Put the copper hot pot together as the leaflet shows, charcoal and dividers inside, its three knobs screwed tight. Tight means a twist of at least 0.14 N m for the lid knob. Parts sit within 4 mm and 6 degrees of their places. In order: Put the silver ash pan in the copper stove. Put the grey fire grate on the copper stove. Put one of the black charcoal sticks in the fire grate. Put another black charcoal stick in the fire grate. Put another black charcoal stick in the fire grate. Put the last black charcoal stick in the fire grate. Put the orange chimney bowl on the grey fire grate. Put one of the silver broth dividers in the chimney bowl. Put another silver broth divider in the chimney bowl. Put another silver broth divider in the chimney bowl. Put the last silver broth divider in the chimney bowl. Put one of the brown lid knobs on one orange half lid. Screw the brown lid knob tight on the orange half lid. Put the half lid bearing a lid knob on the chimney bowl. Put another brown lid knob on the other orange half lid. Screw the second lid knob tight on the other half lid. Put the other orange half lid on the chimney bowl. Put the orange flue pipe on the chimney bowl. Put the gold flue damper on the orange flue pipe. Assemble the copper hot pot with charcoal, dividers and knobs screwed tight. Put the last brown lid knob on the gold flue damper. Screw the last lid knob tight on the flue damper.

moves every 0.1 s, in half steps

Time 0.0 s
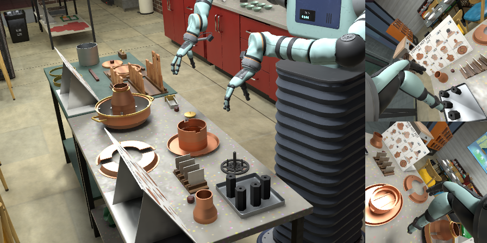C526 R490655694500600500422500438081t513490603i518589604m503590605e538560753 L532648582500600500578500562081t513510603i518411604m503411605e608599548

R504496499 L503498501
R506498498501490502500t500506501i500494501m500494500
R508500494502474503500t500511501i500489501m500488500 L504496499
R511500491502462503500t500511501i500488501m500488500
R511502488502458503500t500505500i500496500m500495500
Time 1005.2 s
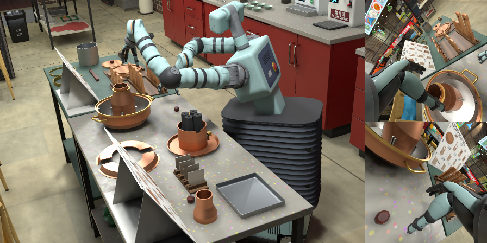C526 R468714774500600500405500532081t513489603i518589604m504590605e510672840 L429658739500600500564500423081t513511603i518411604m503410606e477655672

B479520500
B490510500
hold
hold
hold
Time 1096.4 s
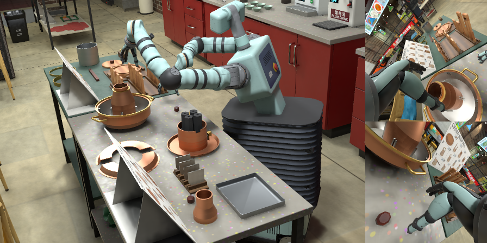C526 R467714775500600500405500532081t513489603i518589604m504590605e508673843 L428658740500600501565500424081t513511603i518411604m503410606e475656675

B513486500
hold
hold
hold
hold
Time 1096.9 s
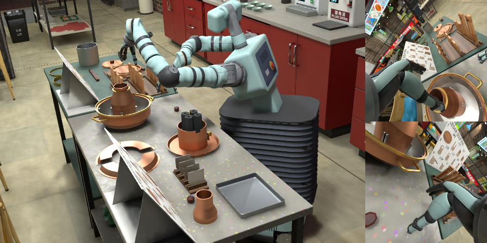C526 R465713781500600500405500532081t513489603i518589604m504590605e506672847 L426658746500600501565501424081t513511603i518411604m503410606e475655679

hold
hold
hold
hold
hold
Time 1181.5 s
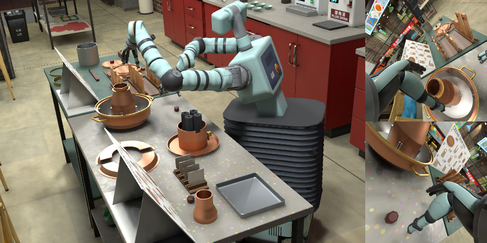C526 R468713771500600501405500532081t513489603i518589604m504590605e510672838 L429658736500600501564501424081t513511603i518411604m503410606e478656670

B527477500
B521481500
B510491500
hold
hold
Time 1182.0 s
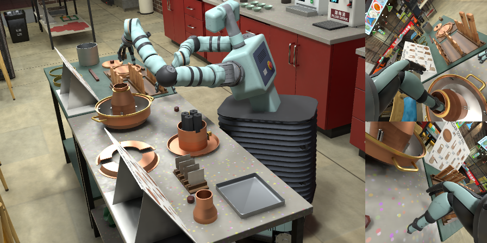C526 R463714783500600500405500532081t513489603i518589604m504590605e505672847 L424658747500600501564500424081t513511603i518411604m503410606e473655679

hold
hold
hold
hold
hold
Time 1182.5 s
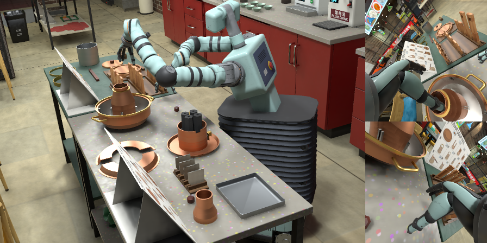C526 R463714783500600500405500532081t513489603i518589604m504590605e505672848 L424659748501600500564500423081t513511603i518411604m503410606e473656680

hold
hold
hold
hold
hold
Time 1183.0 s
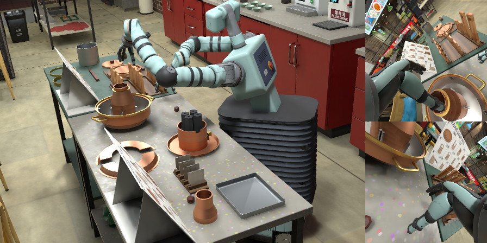C526 R463714783500600500405500532081t513489603i518589604m504590605e505672848 L424659748501600500564500423081t513511603i518411604m503410606e473656680

hold
hold
hold
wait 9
B494505500
B484514500
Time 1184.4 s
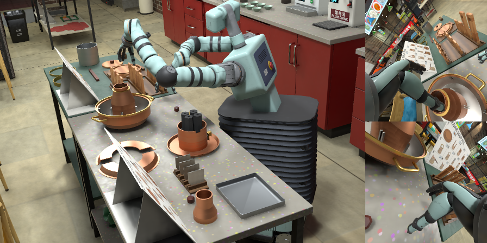C526 R463714783500600500405500532081t513489603i518589604m504590605e506672846 L424659748501600500564500424081t513511603i518411604m503410606e474656678

B475521500
B473523500
B479518500
B490509500
hold
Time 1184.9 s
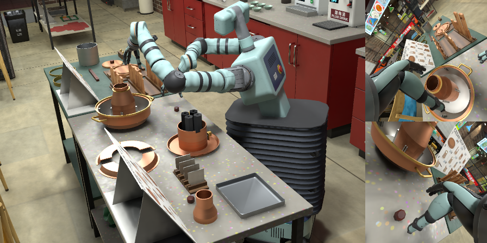C526 R471713767500600501405499532081t513489603i518589604m504590605e512672834 L432658731500600501564501424081t513511603i518411604m503410606e480656666

hold
hold
hold
hold
hold
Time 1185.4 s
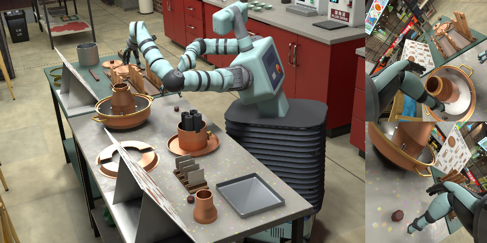C526 R470714768500600500405500532081t513489603i518589604m504590605e512672833 L431659733500600501564500424081t513511603i518411604m503410606e480656665

hold
hold
hold
hold
hold
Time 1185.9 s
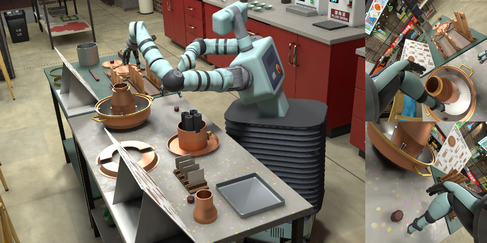C526 R470714769500600500405500532081t513489603i518589604m504590605e512672834 L431659734501600501564500423081t513511603i518411604m503410606e480656665

hold
B501498500
B509491500
B519482500
B524476500
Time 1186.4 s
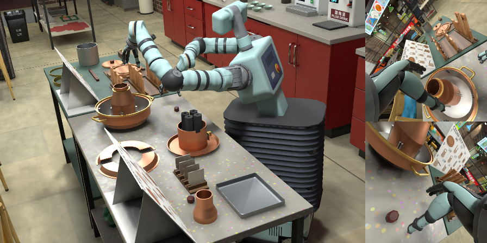C526 R468713773500600501405500532081t513489603i518589604m504590605e510672839 L429658738500600501564501424081t513511603i518411604m503410606e477656671

B522477500
B513486500
hold
hold
hold
